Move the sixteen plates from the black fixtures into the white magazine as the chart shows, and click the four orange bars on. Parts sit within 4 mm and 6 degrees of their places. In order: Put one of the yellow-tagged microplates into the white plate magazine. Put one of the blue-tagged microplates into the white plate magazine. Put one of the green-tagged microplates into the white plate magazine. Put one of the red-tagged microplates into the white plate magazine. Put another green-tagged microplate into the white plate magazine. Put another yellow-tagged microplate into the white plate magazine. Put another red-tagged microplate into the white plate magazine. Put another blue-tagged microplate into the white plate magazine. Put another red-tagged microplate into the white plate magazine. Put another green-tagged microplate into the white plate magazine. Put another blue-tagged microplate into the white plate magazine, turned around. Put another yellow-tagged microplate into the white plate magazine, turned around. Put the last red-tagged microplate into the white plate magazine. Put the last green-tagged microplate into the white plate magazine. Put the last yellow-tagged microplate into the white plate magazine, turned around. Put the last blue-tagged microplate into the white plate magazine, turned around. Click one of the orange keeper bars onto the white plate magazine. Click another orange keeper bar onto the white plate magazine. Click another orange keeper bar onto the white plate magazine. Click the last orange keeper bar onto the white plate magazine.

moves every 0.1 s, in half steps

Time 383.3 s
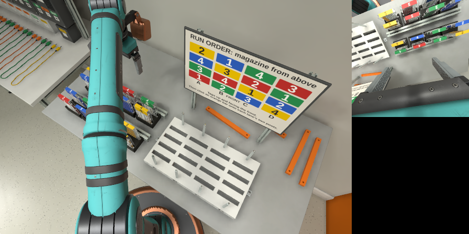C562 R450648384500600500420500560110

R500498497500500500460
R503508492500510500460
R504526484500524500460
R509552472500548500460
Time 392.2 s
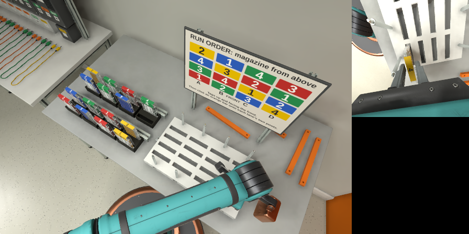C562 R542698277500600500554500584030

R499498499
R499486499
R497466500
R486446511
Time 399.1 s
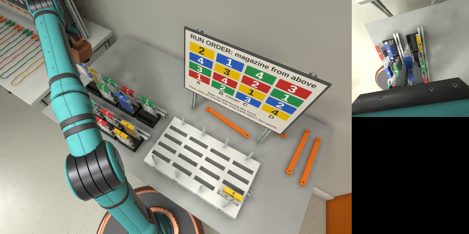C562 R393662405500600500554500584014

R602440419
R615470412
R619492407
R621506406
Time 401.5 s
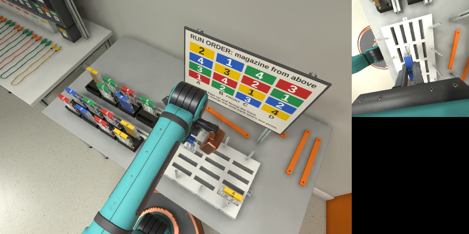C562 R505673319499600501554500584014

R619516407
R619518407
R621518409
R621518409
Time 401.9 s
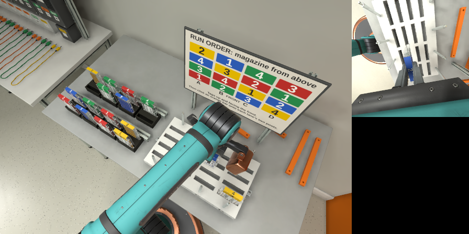C562 R523676305499600501554500584014

R621518409
R622518408
R612526415
R597540427
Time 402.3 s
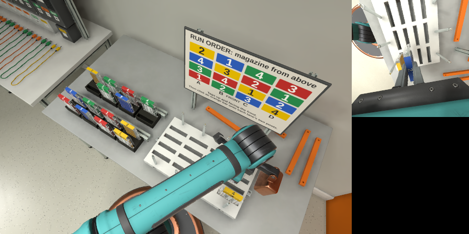C562 R542680291499600501554500584014

R570550445
R541552468
R520542483
hold
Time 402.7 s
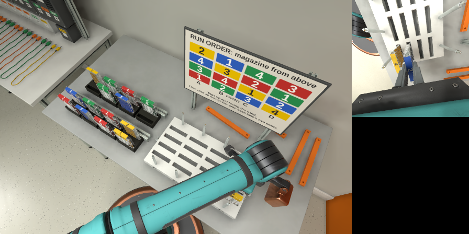C562 R548688286500600500554500584014

hold
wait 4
R497498500
hold
R497500500
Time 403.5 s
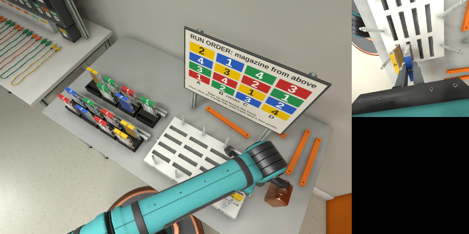C562 R549688286500600500554500584014

hold
hold
hold
R496500501
R494506503
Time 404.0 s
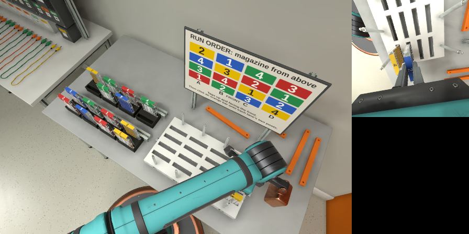C562 R549689286500600500554500584014

R494512503
R496520501
R497530500
R499540499
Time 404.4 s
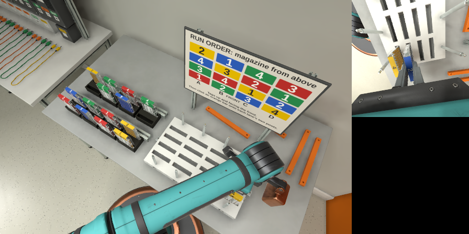C562 R548691287500600500554500584014

R499540499
R499532499
R499518499
hold
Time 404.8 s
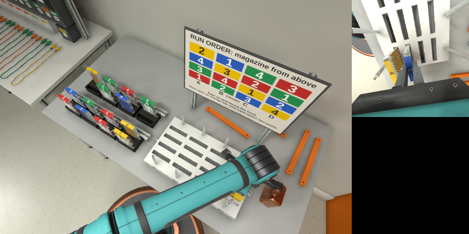C562 R548698287500600500554500584014

hold
hold
R499498499500502500516
hold
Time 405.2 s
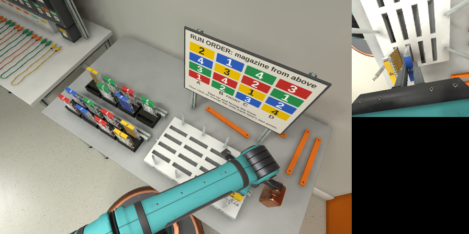C562 R548698287500600500554500584026

hold
hold
R499488499
R499470499
R487456507
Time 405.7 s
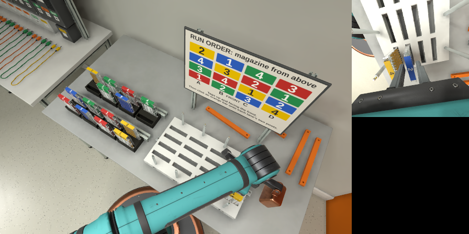C562 R548697287500600500555500584030

R467448524
R440456545
R413466566
R395480578
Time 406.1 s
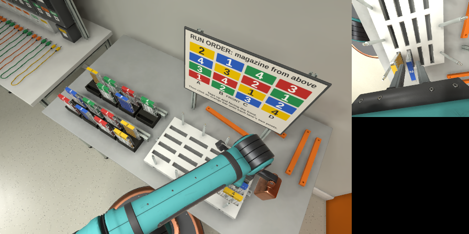C562 R541690292500600499555500584030

R383490587
R382494588
R379496588
R379496588
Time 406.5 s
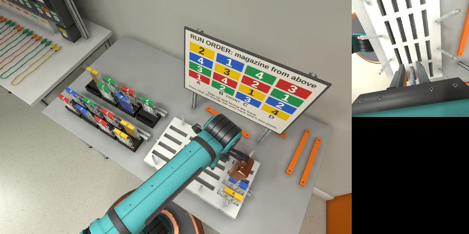C562 R523688306501600499555500584030

R381496590
R381496590
R379496591
R379496591
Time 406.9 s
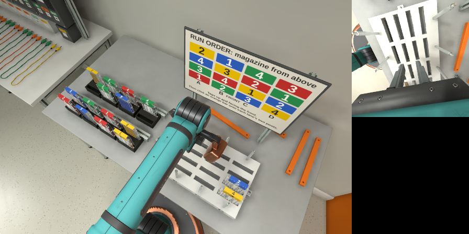C562 R505688321501600499555500584030

R379496591
R379496591
R379496591
R379496591
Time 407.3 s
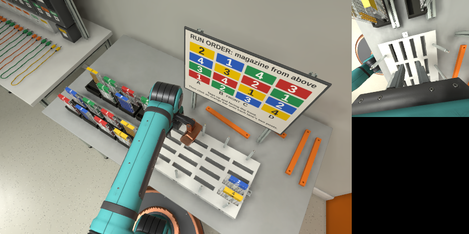C562 R486687335501600499555500584030

R379496591
R378496590
R378498590
R378498590
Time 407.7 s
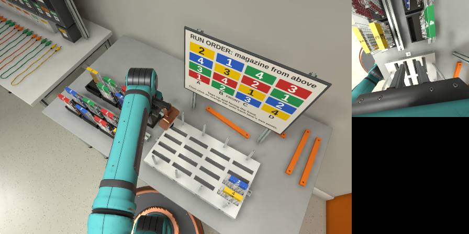C562 R468687350501600499555500584030

R379498591
R379498591
R379500591
R379502591
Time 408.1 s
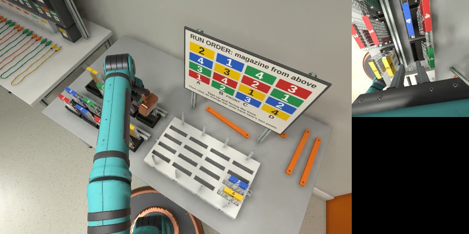C562 R452687363501600499555500584030

R379504591
R379504591
R381508590
R381512590
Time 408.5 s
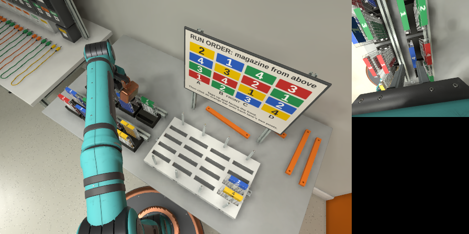C562 R430687379501600499555500584030

R385518588
R396528580
R416540563
R442548543
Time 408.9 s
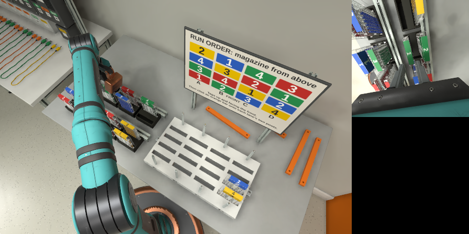C562 R414691392501600499555500584030

R469550522
R486538508
R496524501
hold
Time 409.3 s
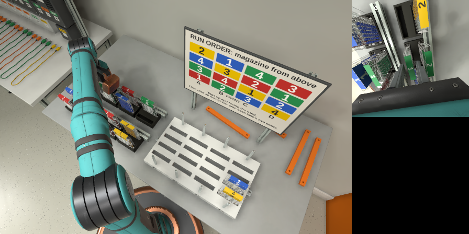C562 R410698395500600499555500584030

hold
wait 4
R501496496
R503496494
hold
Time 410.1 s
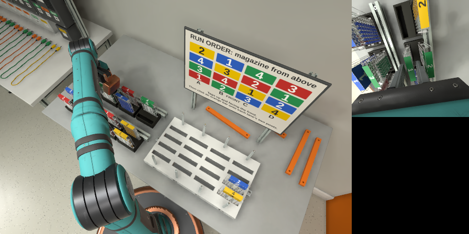C562 R410699395500600500555500584030

hold
hold
hold
R500496497500500500471
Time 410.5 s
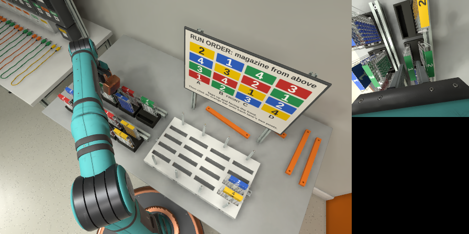C562 R410699395500600500555500584028

hold
hold
hold
R500484497
R500460497
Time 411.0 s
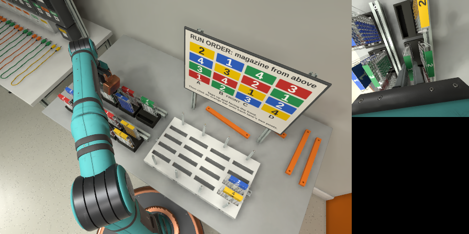C562 R410699395500600499555500584014

R500424497
R500388497
R503362497
R506348494
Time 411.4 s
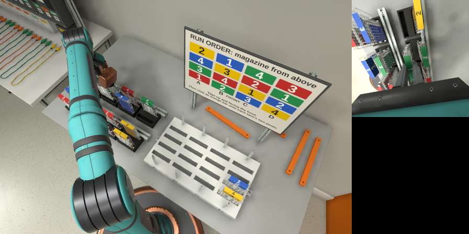C562 R410684395500600500555500584014

R520354486
R543372469
R571406450
R599442430
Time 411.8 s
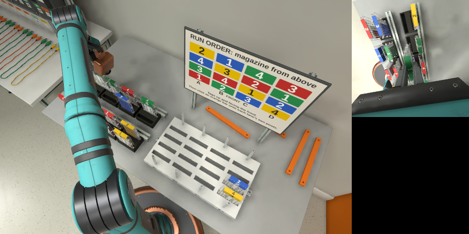C562 R415664392500600500555500584014

R618474417
R625492413
R628502410501500499500
R628506410
